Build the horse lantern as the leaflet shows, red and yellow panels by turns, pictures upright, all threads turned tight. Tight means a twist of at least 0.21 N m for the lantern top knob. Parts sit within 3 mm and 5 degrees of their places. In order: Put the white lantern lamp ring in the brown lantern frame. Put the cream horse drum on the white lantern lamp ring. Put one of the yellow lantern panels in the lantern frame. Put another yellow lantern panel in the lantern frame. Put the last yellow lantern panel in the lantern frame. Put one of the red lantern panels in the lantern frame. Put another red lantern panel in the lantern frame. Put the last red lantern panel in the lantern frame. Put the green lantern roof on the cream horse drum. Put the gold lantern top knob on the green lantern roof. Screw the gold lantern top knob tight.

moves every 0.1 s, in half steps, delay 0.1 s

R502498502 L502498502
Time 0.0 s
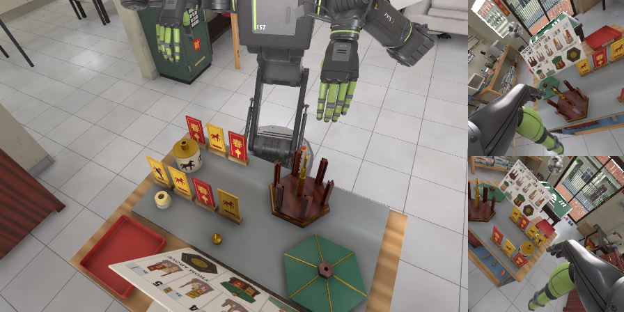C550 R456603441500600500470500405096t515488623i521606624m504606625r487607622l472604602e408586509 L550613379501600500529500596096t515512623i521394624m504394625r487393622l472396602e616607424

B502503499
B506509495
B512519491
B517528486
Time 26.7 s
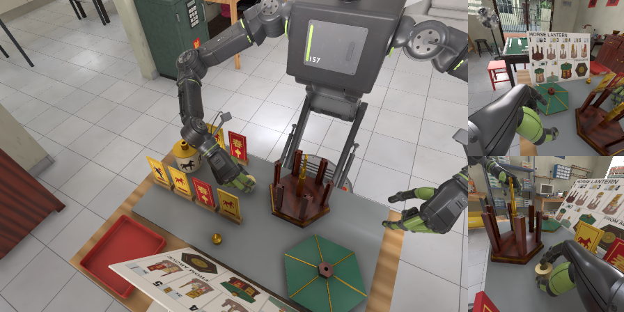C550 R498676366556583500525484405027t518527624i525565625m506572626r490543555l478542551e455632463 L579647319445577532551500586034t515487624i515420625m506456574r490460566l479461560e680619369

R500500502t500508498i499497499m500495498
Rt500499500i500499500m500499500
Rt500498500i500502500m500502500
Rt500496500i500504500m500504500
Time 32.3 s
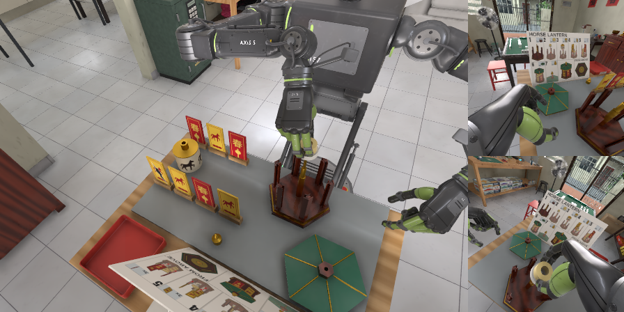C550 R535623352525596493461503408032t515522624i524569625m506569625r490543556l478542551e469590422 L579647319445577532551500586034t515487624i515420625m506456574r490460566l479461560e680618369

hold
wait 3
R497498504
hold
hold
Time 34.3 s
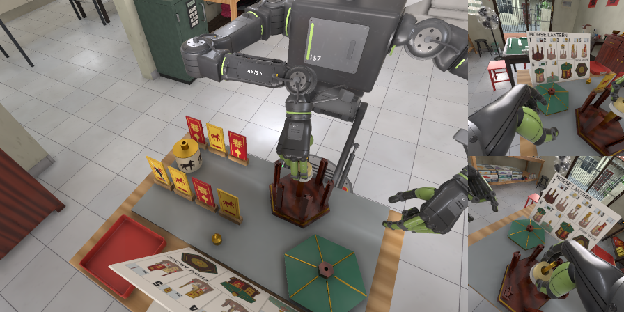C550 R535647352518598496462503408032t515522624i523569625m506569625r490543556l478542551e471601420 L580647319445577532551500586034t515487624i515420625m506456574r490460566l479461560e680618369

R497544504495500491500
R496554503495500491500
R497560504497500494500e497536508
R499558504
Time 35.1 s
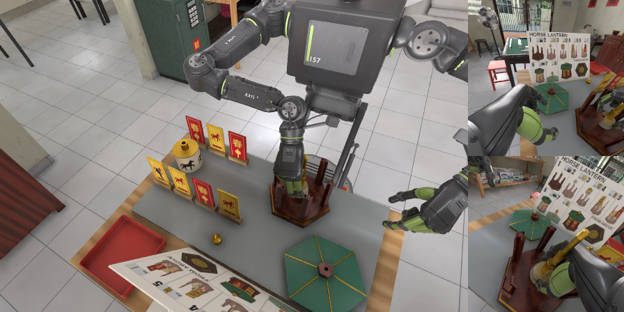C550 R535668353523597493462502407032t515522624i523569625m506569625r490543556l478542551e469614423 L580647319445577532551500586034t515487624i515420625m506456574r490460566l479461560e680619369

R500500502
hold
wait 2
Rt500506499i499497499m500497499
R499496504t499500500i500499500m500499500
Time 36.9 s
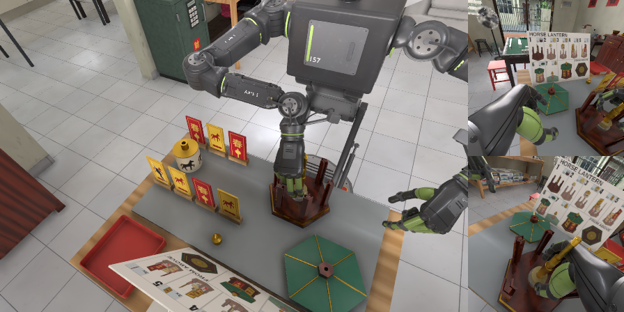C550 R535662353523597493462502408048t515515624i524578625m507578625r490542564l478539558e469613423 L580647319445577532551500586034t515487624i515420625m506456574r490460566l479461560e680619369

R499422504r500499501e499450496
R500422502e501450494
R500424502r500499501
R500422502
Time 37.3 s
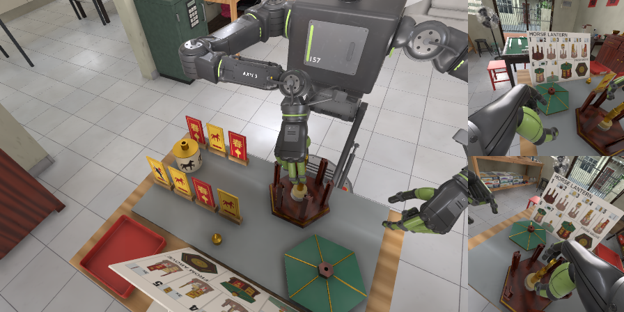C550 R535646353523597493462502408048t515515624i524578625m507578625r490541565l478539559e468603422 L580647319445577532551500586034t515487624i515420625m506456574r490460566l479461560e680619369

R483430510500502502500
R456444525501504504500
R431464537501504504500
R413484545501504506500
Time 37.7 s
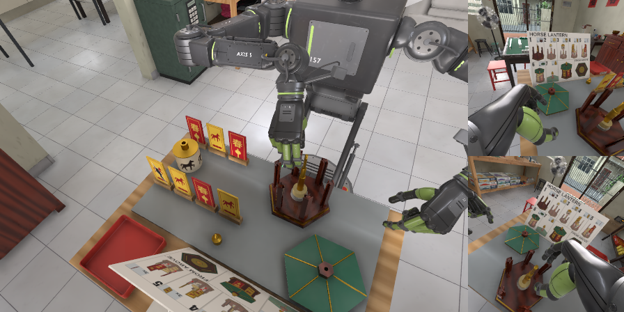C550 R529632356521597493460502408048t515515624i524578625m507578625r490540566l478539559e466595425 L580647319445577532551500586034t515487624i515420625m506456574r490460566l479461560e680619369

R407496548501504508500e452496576
R409504549503504508500e458498577
R409508547503504508500e464504578
R409510547503504506500e467510582
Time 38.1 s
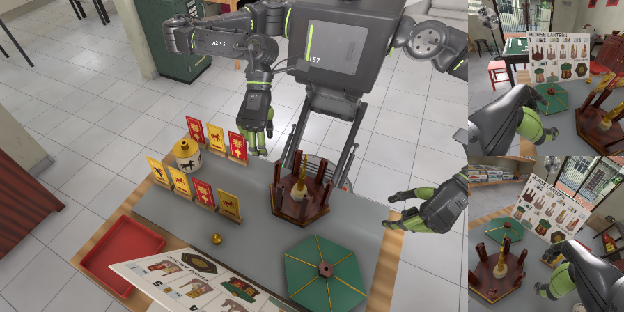C550 R509632365516599494457501410048t515515624i524578625m507578625r490540566l478539559e456594441 L579647319445577532551500586034t515487624i515420625m506456574r490460566l479461560e680619369

R409512547503506506500e471510585
R407514546501506508500
R409516547501504508500
R409516547503504508500
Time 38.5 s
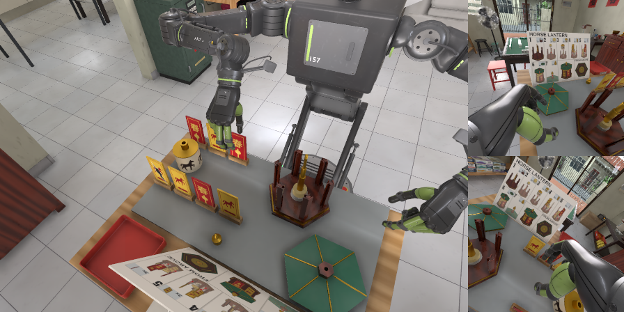C550 R488635375510599494454500411048t515515624i524578625m507578625r490540566l478539559e450597460 L580647319445577532551500586034t515487624i515420625m506456574r490460566l479461560e680619369

R409518547503504508500
R409522547503506506500
R411526547501506506500
R411528545501504508500
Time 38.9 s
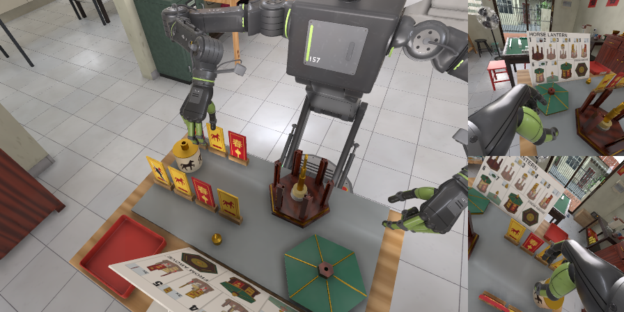C550 R468640385505600496451499413048t515515624i524578625m507578625r490540566l478539559e448600477 L579647319445577532551500586034t515487624i515420625m506456574r490460566l479461560e680619369

R416532543503504508500e506506561
R420540540503504506500e507504551
R440544530501504504500e507506539
R469544518
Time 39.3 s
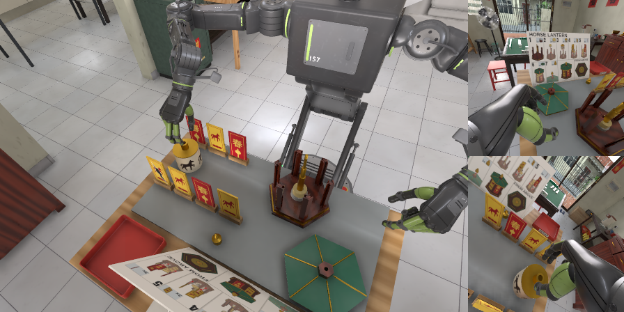C550 R450649394500600498448498414048t515515624i524578625m507578625r490540566l478539559e449602491 L579647319445577532551500586034t515487624i515420625m506456574r490460566l479461560e680618369

R489532509
R499514504500500502500
hold
R502498500
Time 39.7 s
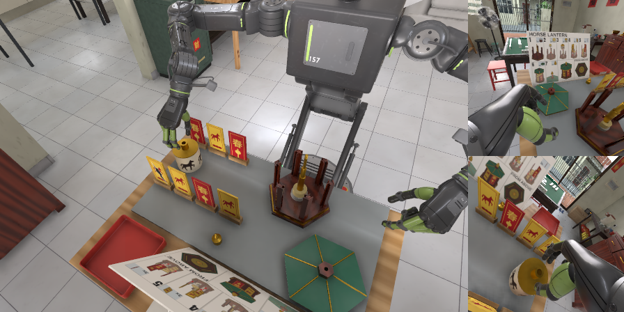C550 R447654395498600498448497415048t515515624i524578625m507578625r490540566l478539559e450603494 L579647319445577532551500586034t515487624i515420625m506456574r490460566l479461560e680619369

hold
R502504502t500505500i500495500m500495500
R502518502
R502526502t500505500
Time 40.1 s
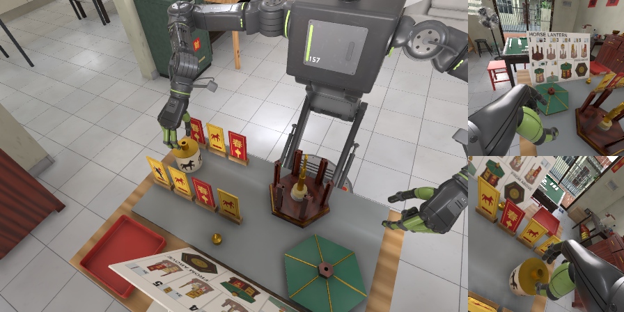C550 R448655395498600498448497415043t515517624i524576625m507576625r490540566l478539559e450603493 L579647319445577532551500586034t515487624i515420625m506456574r490460566l479461560e680619369

R502526500t500504500i500496500m500495500
R502520502t500504500i500496500
Rt500504500i500496500m500496500
R502500502t500504500i500496500m500496500
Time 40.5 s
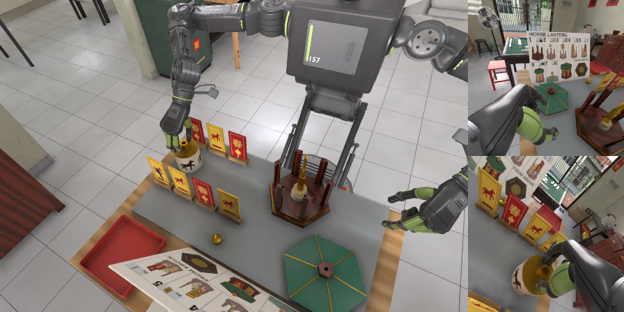C550 R447661395498600498448498415033t515523624i524570625m507570625r490540566l478539559e450605493 L579647319445577532551500586034t515487624i515420625m506456574r490460566l479461560e680619369

Rt500504500i500496500m500496500
Rt500504500i500496500m500496500
Rt500504500i500496500m500495500
Rt500504500i500496500m500495500
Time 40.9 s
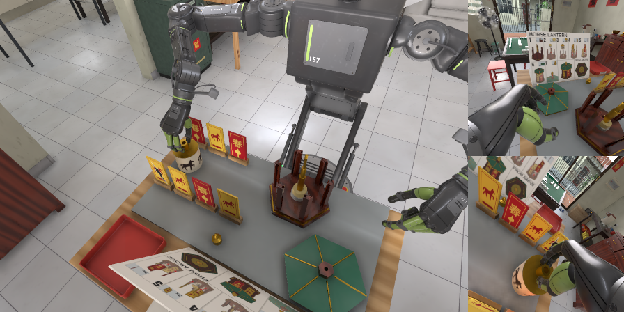C550 R448661395498600498448497415024t515527624i524566625m507565625r490540566l478539559e450605493 L579647319445577532551500586034t515487624i515420625m506456574r490460566l479461560e680619369

Rt500505500i500496500m500495500
Rt499500500i500496500m500495500
Rt500501500i499500500m500499500
R506482499t500508498i499498499m500498499r500500499
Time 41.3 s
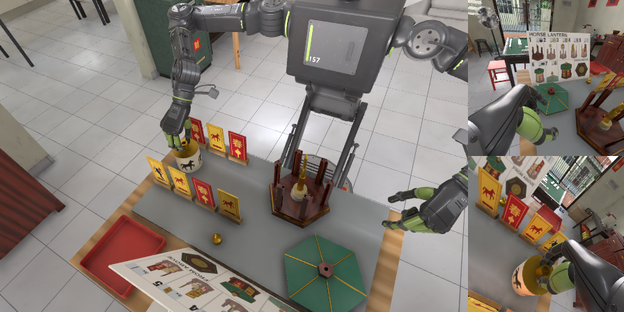C550 R448661395498600498448497415018t515528625i524562625m507561626r490540566l478539559e450605493 L579647319445577532551500586034t515487624i515420625m506456574r490460566l479461560e680619369

R515454494t501516495i499496498m499496497r500500497l501500498
R534432484t502519494i499492498m499492497
R558426475m499492497r500500497l501501497
R575428467t501515495i499491497m500491496r500500497
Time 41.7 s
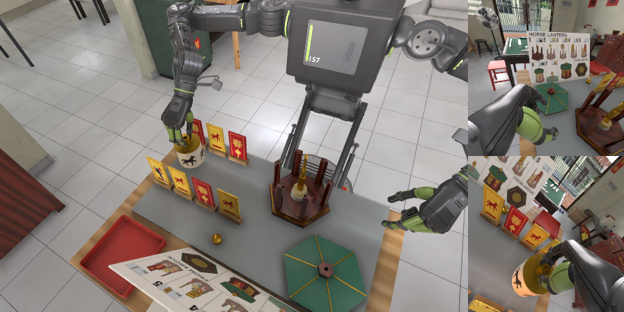C550 R453651392498600498448497415015t515532624i524563625m506561625r490540563l479539557e449603491 L579647319445577532551500586034t515487624i515420625m506456574r490460566l479461560e680619369

R582432462m500492496r500500497l501500498e493474429
R584434461r500500497l500500498e497466419
R586438461
R586440463t501516495r500501497l500500498
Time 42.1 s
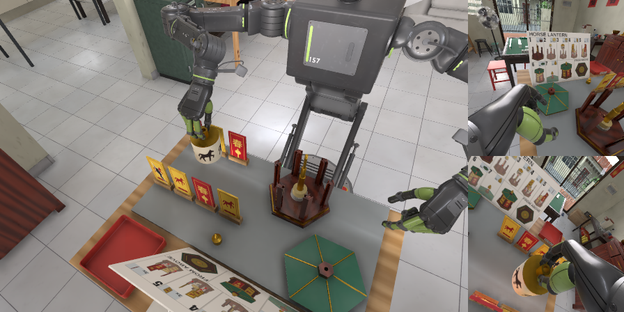C550 R470636384498600498448497415015t515531624i524562625m506560625r490540560l479540554e448598476 L579647319445577532551500586034t515487624i515420625m506456574r490460566l479461560e680619369

R586440461
R586444461i498492498l500501498
R586444461
R586446459m500493497r499501499
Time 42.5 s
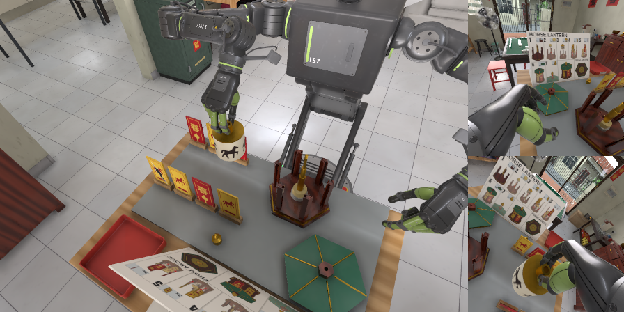C550 R489624375498600498448497415015t515531624i524562625m506560625r490541558l479541552e451591456 L579647319445577532551500586034t515487624i515420625m506456574r490460566l479461560e680619369

R588446459e546454409
R588448461l500501499e553450416
R588450461498500500500r500501499
R590454459
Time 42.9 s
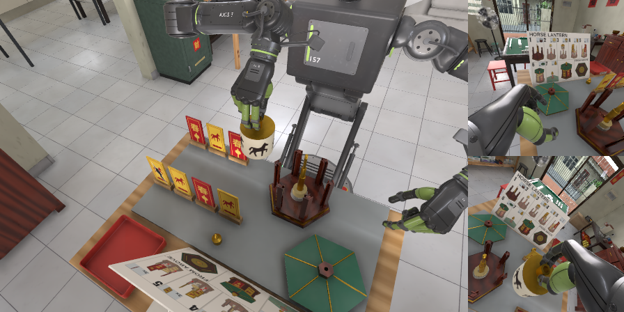C550 R509613366498600498448497415015t515531624i523562625m507560625r490541557l478542552e461581437 L580647319445577532551500586034t515487624i515420625m506456574r490460566l479461560e680618369

R590454457
R590464459e577462437
R590480461e579454452
R568512471e559474463
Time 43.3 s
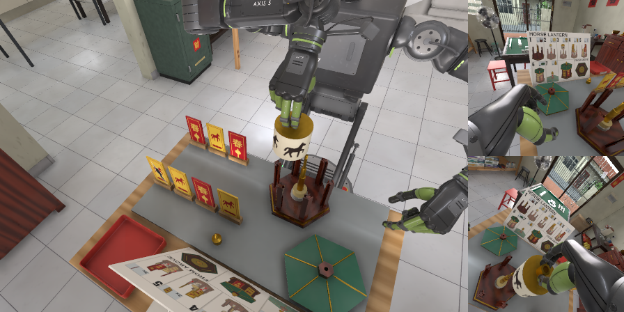C550 R529605356498600498448497415015t515531624i523562625m507560625r490542556l478542551e476573422 L580647319445577532551500586034t515487624i515420625m506456574r490460566l479461560e680619369

R532550488e521510477
R504574501498500498500e494534487
R494578503
R497560504
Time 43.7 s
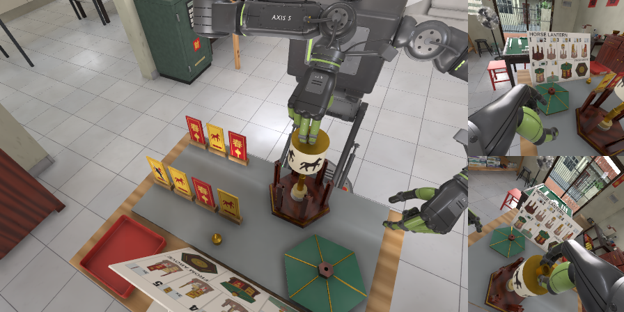C550 R536616353499600497448497415015t515531624i523562625m507560625r490542556l478542551e483573416 L580647319445577532551500586034t515487624i515420625m506456574r490460566l479461560e680619369

R501532504
R501510504
R501502504
hold
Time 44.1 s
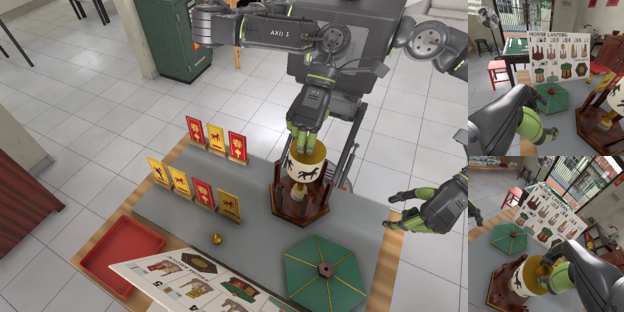C550 R536623353499600497448497415015t515531624i523562625m507560625r490542556l478542551e482577415 L580647319445577532551500586034t515487624i515420625m506456574r490460566l479461560e680619369

R498498502
hold
hold
hold
R497502506496500497500
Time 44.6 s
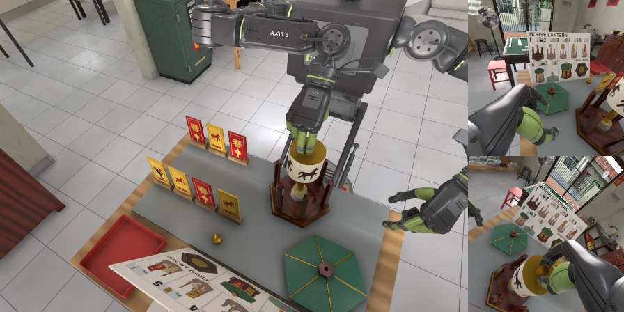C550 R535623353499600497448497415015t515531624i523562625m507560625r490542556l478542551e482578415 L580647319445577532551500586034t515487624i515420625m506456574r490460566l479461560e680619369

R497508508494500497500
R497516506494500497500
R497524504
R500532502500500500500
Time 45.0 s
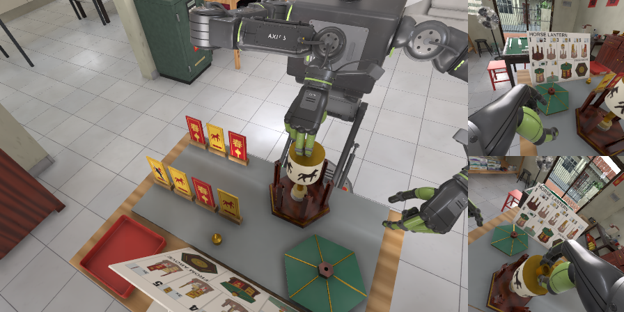C550 R535626353501600494448495415015t515531624i523562625m507560625r490542556l478542551e480579415 L580647319445577532551500586034t515487624i515420625m506456574r490460566l479461560e680619369

R500538502
R501546504
R499550504e499524494
R499542504e503514494
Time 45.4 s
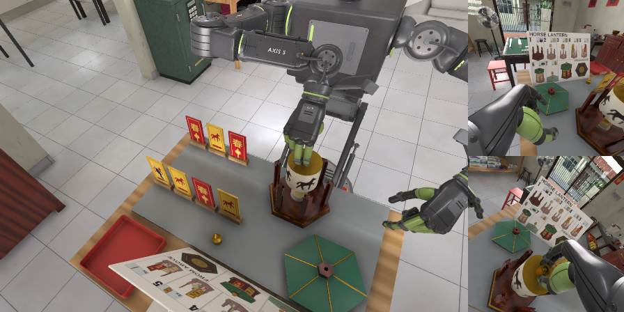C550 R535636353500600494448495415015t515531624i523562625m507560625r490542556l478542551e480584414 L580647319445577532551500586034t515487624i515420625m506456574r490460566l479461560e680619369

R499534504e503516494
R499534504e501522494
R500538502e501524494
R500534502e505520493
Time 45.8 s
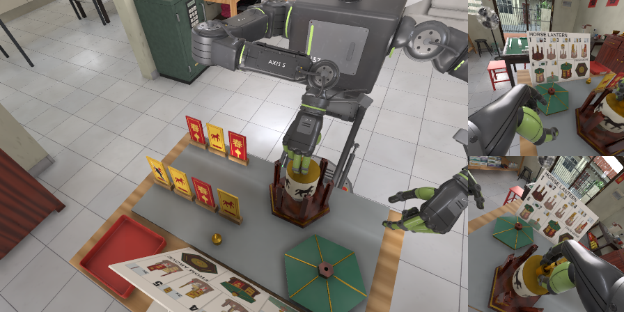C550 R535644353500600494448495415015t515531624i523562625m507560625r490542556l478542551e480588413 L580647319445577532551500586034t515487624i515420625m506456574r490460566l479461560e680619369

R500526502e501516496
R497514504
hold
hold
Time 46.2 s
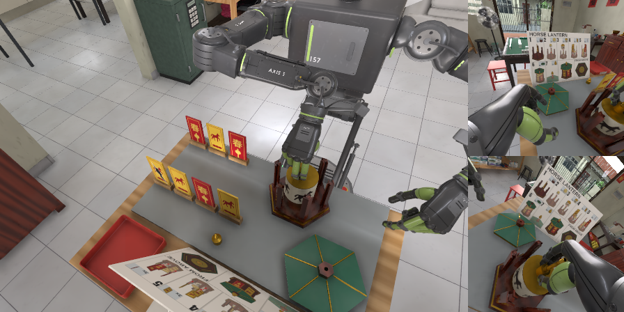C550 R535650353500600494448495415015t515531624i523562625m507560625r490542556l478542551e480592413 L580647319445577532551500586034t515487624i515420625m506456574r490460566l479461560e680619369

R500498502
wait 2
Rt500512497i499493498m499495498r500501500
R499496504t500504499i500498499m500498499
Rt500499500i500501500m500501500r500499500
R499490504t500497500i500504500m501503500r500499500
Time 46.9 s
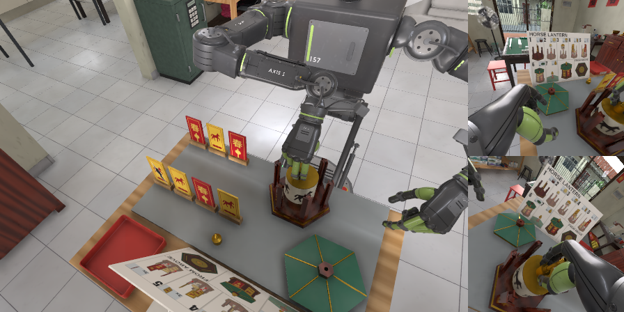C550 R535650353500600494448495415016t515530624i524562625m506561625r490543556l478542551e480592413 L580647319445577532551500586034t515487624i515420625m506456574r490460566l479461560e680619369

R498466502t500495500i500505500m500505500
R498438502t500494500i500506500m500508500r500499504l501498502
R500414502t500496500l500499503
R494406501r500499507l501498506e502448512
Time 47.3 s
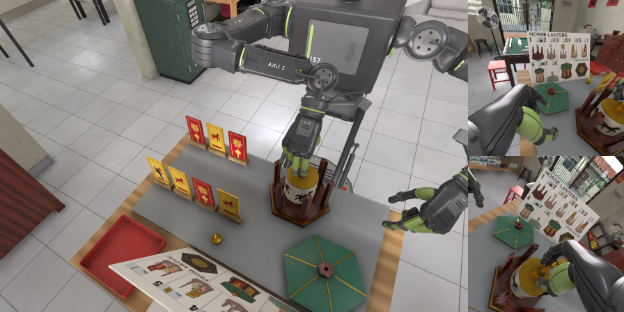C550 R535643353500600494448495415027t515525624i524568625m507566625r490541557l478541551e480588413 L580647319445577532551500586034t515487624i515420625m506456574r490460566l479461560e680619369

R462426495m500501500l500500504
R427454486500500502500r500500504l500500502
R406484480r500500502l500500502
R398504477500500502500r500500502
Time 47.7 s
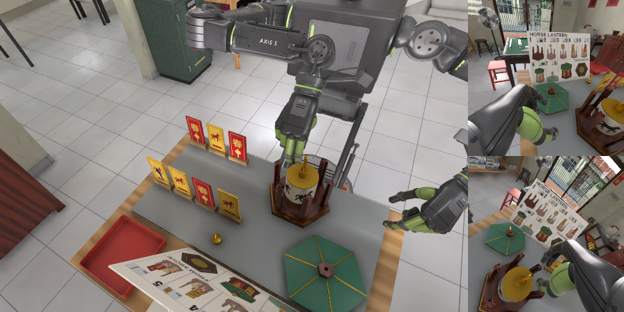C550 R528628351500600494448495415031t515524624i524570625m507570625r490540564l478540557e476581419 L580647319445577532551500586034t515487624i515420625m506456574r490460566l479461560e680619369

R400520479500500502500
R402526479499500504500l500500501e465520534
R404530479e470520532
R406536480e474526527
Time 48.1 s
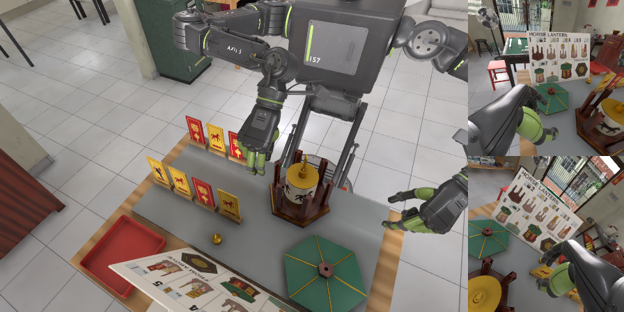C550 R505631346498600495448494415032t515523624i524570625m507570625r490540566l478540558e467585427 L579647319445577532551500586034t515487624i515420625m506456574r490460566l479461560e680619369

R414548483500502502500l501499501
R423554484
R453552492
R482544500
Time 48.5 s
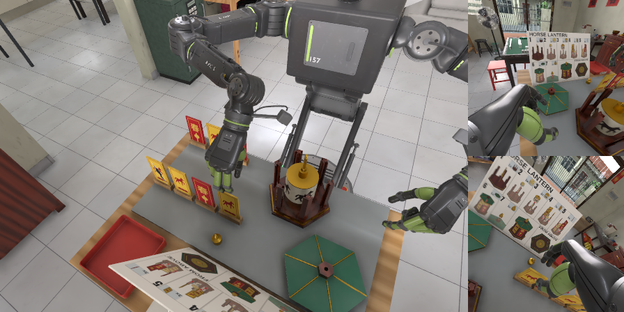C550 R487641341497600495448494415032t515523624i524570625m507570625r490540566l479539560e462592432 L579647319445577532551500586034t515487624i515420625m506456574r490460566l479461560e680619369

R498524502498500502500
hold
hold
R499500504
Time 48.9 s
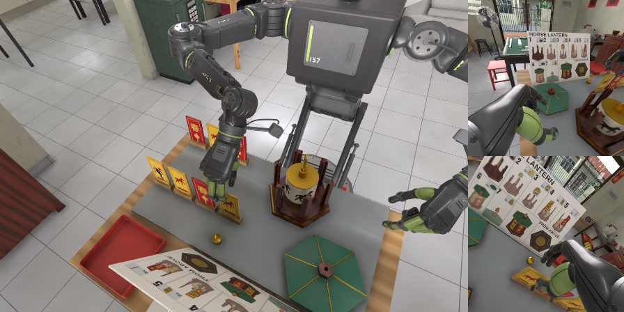C550 R484647340496600494448493415032t515523624i524570625m507570625r490540566l479539560e461595432 L580647319445577532551500586034t515487624i515420625m506456574r490460566l479461560e680619369

R499502504t500505500i500495500m500495500
R499514504498500500500
R499528504496498499500i500495500
R497532504t500504500i500495500m500495500
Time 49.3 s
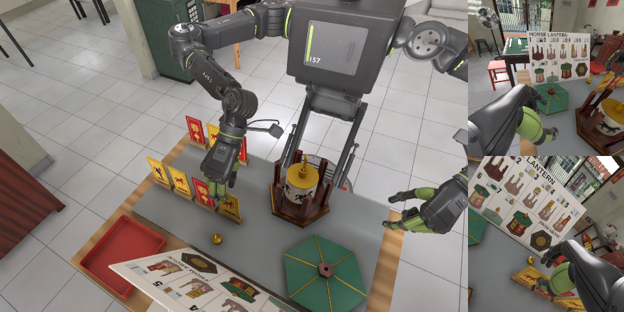C550 R484649341496600494448493415025t515527624i524566625m507566625r490540566l479539560e461596432 L580647319445577532551500586034t515487624i515420625m506456574r490460566l479461560e680619369

R497528504t500504500i500495500e500512498
R500516502t500504500i500495500m500495500e503502496
Rt500504500i500495500m500495500
Rt500504500i500495500m500495500
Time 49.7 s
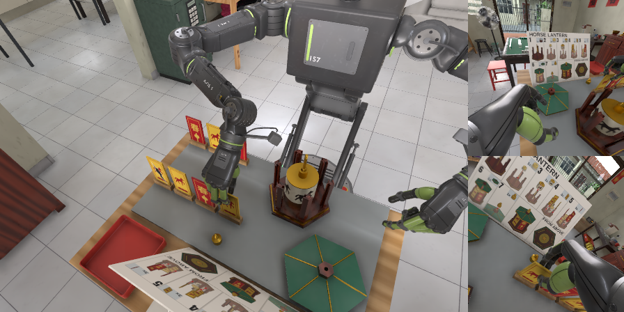C550 R484655341496600493448492415015t515531624i524560625m507561625r490540566l479539560e461599432 L579647319445577532551500586034t515487624i515420625m506456574r490460566l479461560e680618369

Rt500504500i500495500m500495500
Rt500504500i500494500m500495500
Rt500504500i500494500m500495500
Rt500504500m500495500
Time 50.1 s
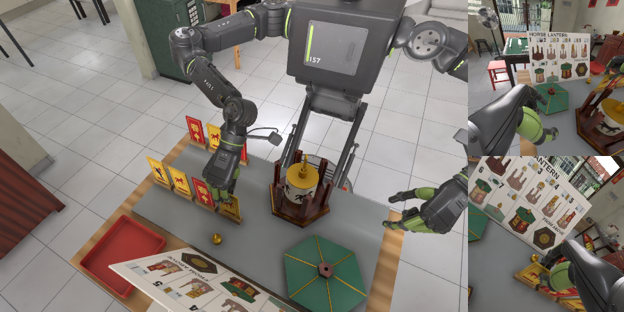C550 R484655340496600493448492415004t515536624i524555626m507555625r490540566l479539560e461599432 L580647319445577532551500586034t515487624i515420625m506456574r490460566l479461560e680619369

Rt500502499i499498499m500499499
Rt501507497i499497498m499498498r500500499l500500499
R499496504t501512495i498495497m499497497r500500497l500500497
R499472504l501500497
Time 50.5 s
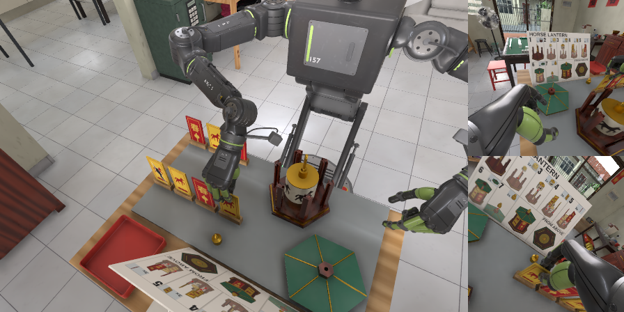C550 R484655340496600493448492415001t515537624i524552626m506553625r490540566l479539559e461599432 L580647319445577532551500586034t515487624i515420625m506456574r490460566l479461560e680619369

R500442502i498494498m500496498r500500497
R503416504t501510497r500500497l501501497
R511402508
R526400514r500500497l500500498e508446501
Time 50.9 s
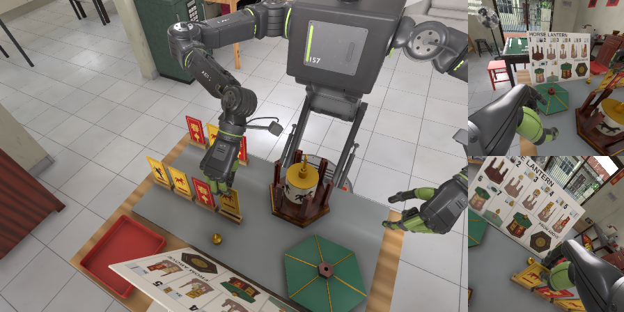C550 R484644341496600493448492415000t515538624i523553626m506553625r490540562l480539556e460594433 L579647319445577532551500586034t515487624i515420625m506456574r490460566l479461560e680619369

R542404520r500500497l500500498e515444494
R551408525e517448494
R559416530e519452492
R568422533r499501498l500501498
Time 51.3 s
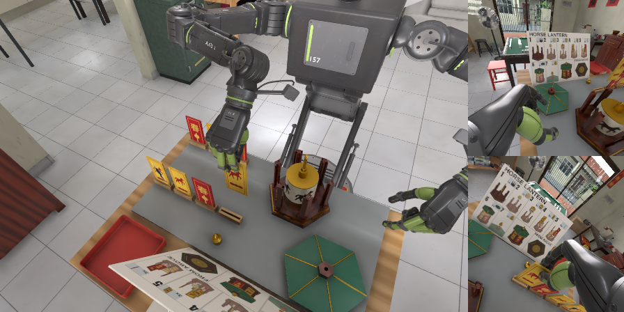C550 R493624344496600492448492415000t515538624i523552626m506553625r491540559l479540553e463583433 L580647319445577532551500586034t515487624i515420625m506456574r490460566l479461560e680618369

R574428536502500498500
R578436538
R582442539r500502499l500501499
R585452541502500500500
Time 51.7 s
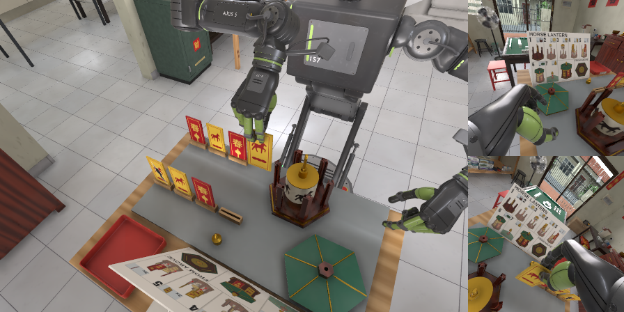C550 R509608351497600493448493415000t515538624i523552626m506553625r490541557l479541551e468573430 L580647319445577532551500586034t515487624i515420625m506456574r490460566l479461560e680618369

R589462542e547456478
R593478545502500498500e550460476
R595496545
R584528539
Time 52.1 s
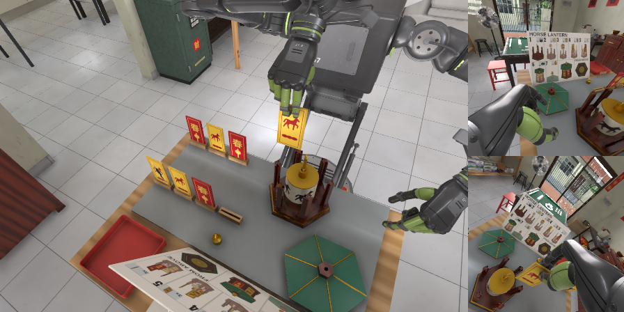C550 R528601360497600494448493415000t515538624i523552626m506553625r490542556l478541551e478564426 L580647319445577532551500586034t515487624i515420625m506456574r490460566l479461560e680619369

R566556533
R542574522502500498500
R519574513
R505550507
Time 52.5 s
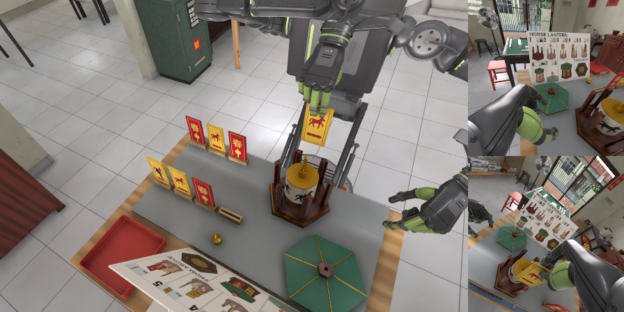C550 R543611366497600495448494415000t515538624i523552626m506553625r490542556l478541551e485565419 L580647319445577532551500586034t515487624i515420625m506456574r490460566l479461560e680619369

R499520504500500500500
R499504504
hold
hold
